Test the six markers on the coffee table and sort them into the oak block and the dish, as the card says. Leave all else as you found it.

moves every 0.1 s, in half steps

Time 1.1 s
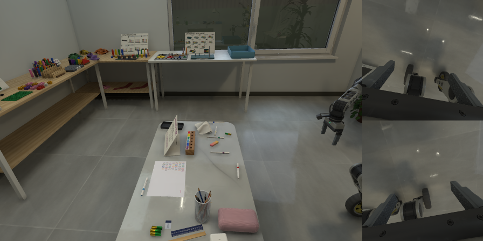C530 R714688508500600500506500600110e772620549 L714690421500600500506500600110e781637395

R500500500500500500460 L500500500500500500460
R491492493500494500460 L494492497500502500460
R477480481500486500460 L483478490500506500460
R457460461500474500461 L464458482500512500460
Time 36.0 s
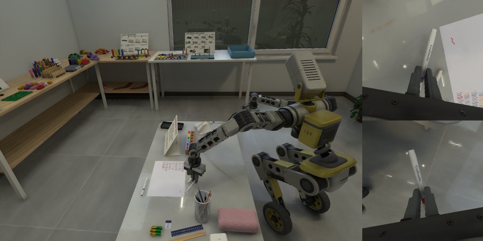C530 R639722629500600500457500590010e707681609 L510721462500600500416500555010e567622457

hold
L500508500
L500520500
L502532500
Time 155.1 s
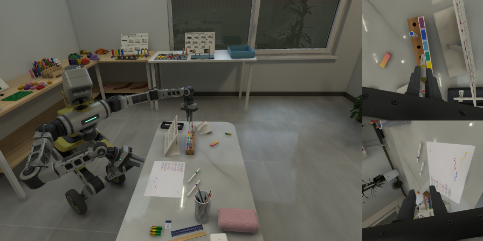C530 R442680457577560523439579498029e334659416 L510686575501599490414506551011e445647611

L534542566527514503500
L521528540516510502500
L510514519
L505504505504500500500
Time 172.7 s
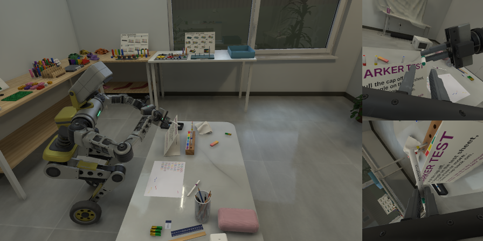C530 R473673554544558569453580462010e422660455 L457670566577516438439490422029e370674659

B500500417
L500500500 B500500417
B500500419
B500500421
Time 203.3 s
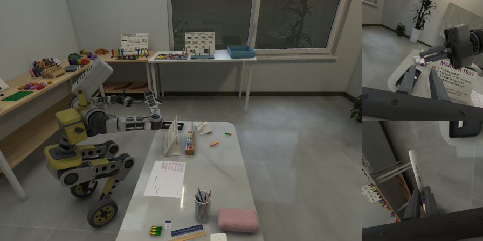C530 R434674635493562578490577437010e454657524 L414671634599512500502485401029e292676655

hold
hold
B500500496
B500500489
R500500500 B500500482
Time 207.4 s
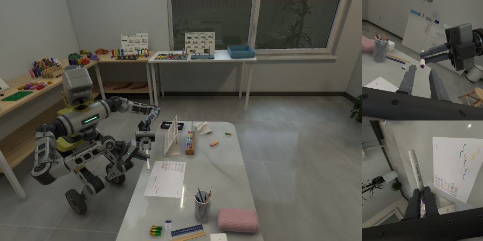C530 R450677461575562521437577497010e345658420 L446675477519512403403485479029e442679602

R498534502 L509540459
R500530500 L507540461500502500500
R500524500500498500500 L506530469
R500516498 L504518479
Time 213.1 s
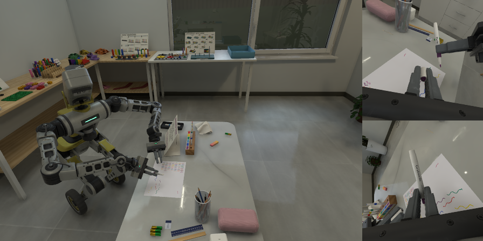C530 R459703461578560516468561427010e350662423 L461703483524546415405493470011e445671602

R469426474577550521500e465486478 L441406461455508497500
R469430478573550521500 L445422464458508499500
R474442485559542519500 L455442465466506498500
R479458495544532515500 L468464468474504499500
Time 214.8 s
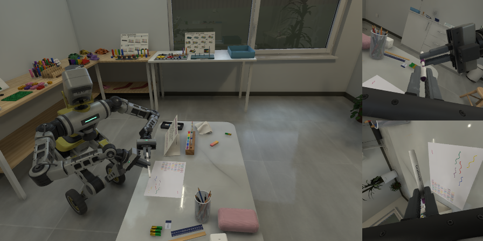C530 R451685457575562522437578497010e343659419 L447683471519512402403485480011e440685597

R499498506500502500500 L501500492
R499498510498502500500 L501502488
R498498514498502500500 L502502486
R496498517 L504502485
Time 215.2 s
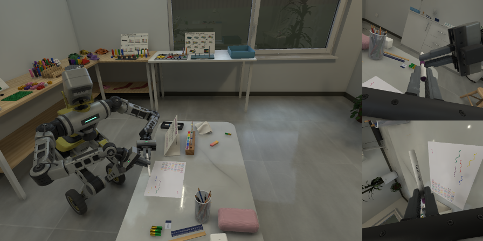C530 R450684459575562521437577497010e343658419 L447683469519512402403485480011e440686594

R496498517498502500500 L504502483
R498498516 L502502484
R498498514 L502502486
R496498521 L502502488
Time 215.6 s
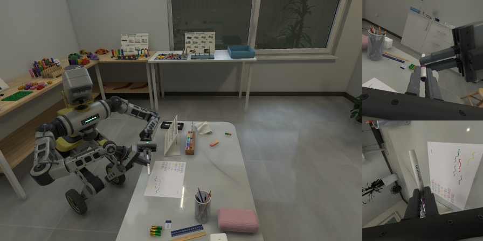C530 R450684461576563518436577498010e344658419 L448684467519512402403485480011e441686592

R497498525 L502502488
hold
hold
R500498518 L500500496
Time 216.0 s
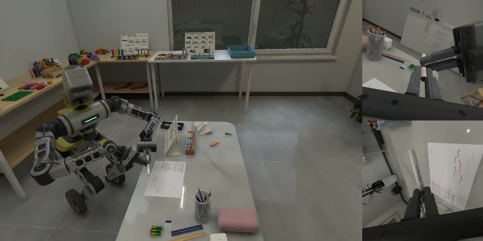C530 R450684460576563517436577498010e344658419 L448684466518512402403485480011e441686592

R501500510 L498500502
R501500506 L498500500
hold
hold
R500500502502500500519
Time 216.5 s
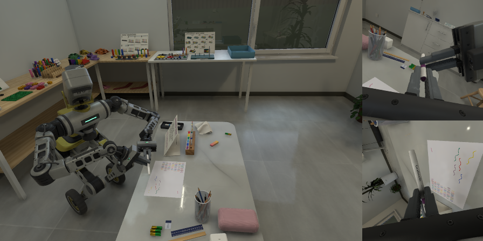C530 R450684461575563519437577497010e344658419 L448684467519512403403485479011e441686592

hold
hold
hold
R500498500
R492492497
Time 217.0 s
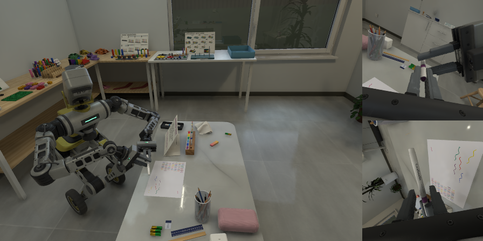C530 R450684462576562520437577498029e344658419 L448684467519512402403485480011e441687592

R481486496e483486490 L502500502
R473478493 L507500509504500501500e511478509
R467472490 L516502518511500505500
R473478493 L535506538524498511500
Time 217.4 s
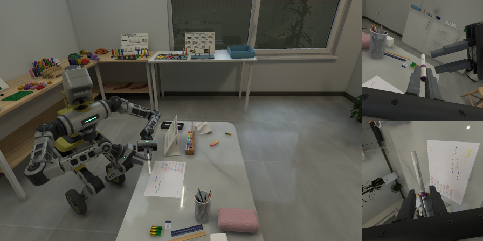C530 R445680460576562520437577498029e339655417 L449684468519514403403484479011e443682594

R485486496 L552512558534498518500
L561512571541496519500
L564512575541494521500
L566512578543492523500
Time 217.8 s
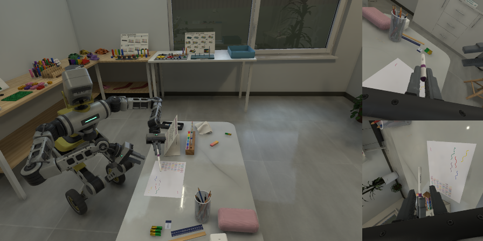C530 R442678459576562520437577498029e337655416 L462686483518544412407478470011e447659603

L571512586547492522500
L572512590549492522500
L572512592549490522500
L572510594549488522500
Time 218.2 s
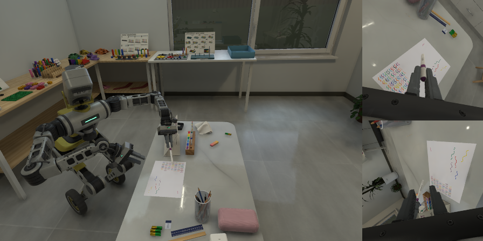C530 R442678460576562520437577498029e337655416 L478689503513575435413476456011e447651607

L574508596551486520500
L574508596551486518500
Re500502500 L577508597552484516500e517474458
L577508597552484514500e514474452
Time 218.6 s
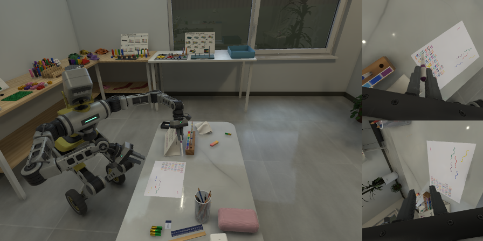C530 R442678460576562520437577498029e337655416 L492690521507593463421482442011e450647600

L574504594550484510500e517480441
L560504577541488509500e513488444
L541504553531490506500e507486455
L524504529518494502500e505492471
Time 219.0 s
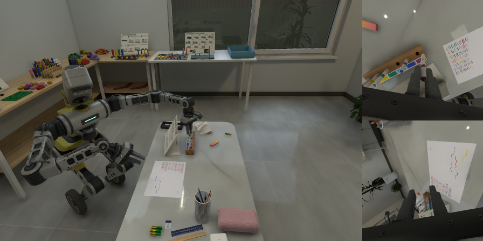C530 R442678460576562520437577498029e337655416 L506691540500600494428496431011e452643590

L511502511
hold
hold
hold
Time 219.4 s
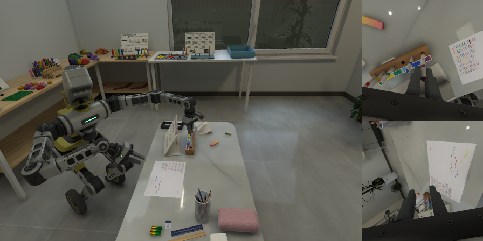C530 R442678460576562520437577498029e337655416 L508691542500600500429500429011e453642588

hold
L500504500
L500506500
L500510500
L500512500
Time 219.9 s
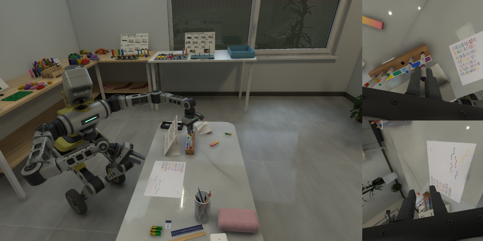C530 R442678460576562520437577498029e337655416 L508692542500600500429500429011e453643588

L500514500
L500514500
L500514500
L500512500
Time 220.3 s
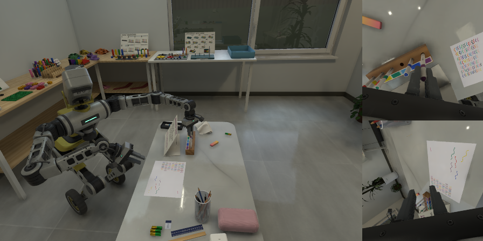C530 R442678460576562520437577498029e337655416 L508696542500600500429500429011e453644588

L500508498
L500504498
L500502500
hold
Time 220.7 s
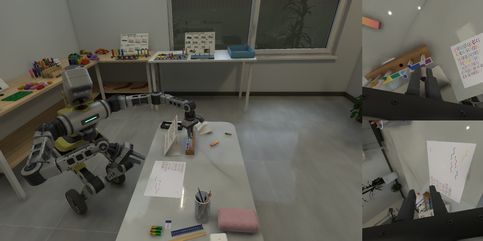C530 R442678460576562520437577498029e337655416 L508697542500600500429500429011e453645588

hold
hold
L500506500
L500512500
L500522500
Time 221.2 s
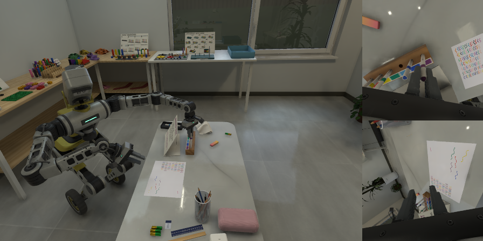C530 R442678460576562520437577498029e337655416 L508698542500600500429500429011e453646589

L500528500
L500528500
L500524500
L500518500
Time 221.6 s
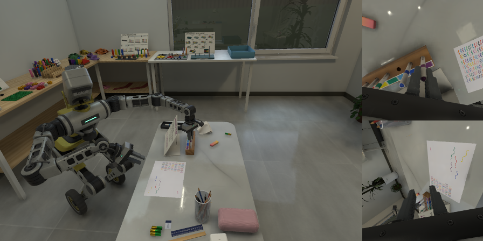C530 R442678460576562520437577498029e337655416 L508704542500600500429500429011e453648589

L500510500500500500510
L500502500500500500508
hold
hold
hold
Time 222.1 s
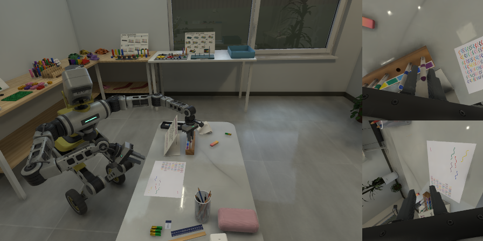C530 R442678460576562520437577498029e337655416 L508705542500600500429500429021e453648589

L500490500
L500476500
L496456499
L486440500
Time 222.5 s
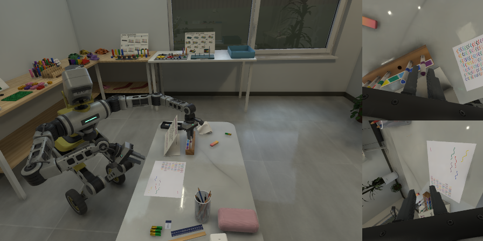C530 R442678460576562520437577498029e337655416 L508700542500600500429500429019e453647589

L468428500
R500500500500498500540 L452422500500500500540e492464531
R500500500500498500540 L441420499500500500540e488466536
R500498500500500500540 L439426499500500502540
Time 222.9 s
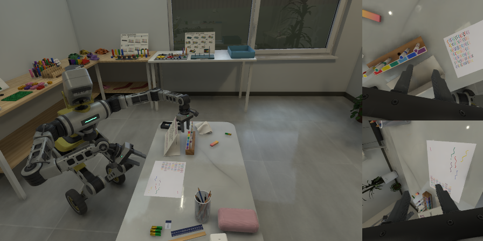C530 R442678460575562521437577497067e337655416 L498683542501600500429500430054e451640595

L452446500500500502523
L468466500
R500502500 L484484500
L494494499
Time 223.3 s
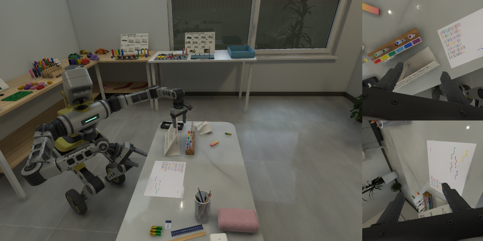C530 R442678460575562520437577497076e337655416 L491675542501600500429500430077e449638599

hold
hold
hold
hold
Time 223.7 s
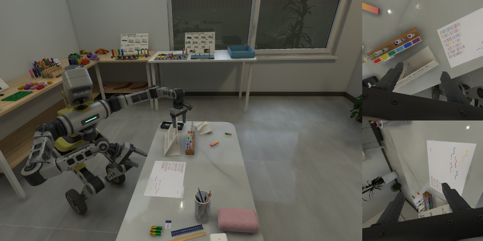C530 R442678460575562520437577497076e337655416 L491675542500600500429500430077e449638599

hold
hold
hold
hold
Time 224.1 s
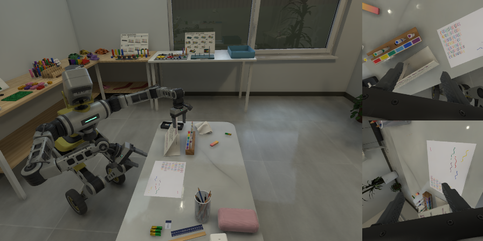C530 R442678460575563520437577497076e337655416 L491675542500600500429500430077e449638599

done
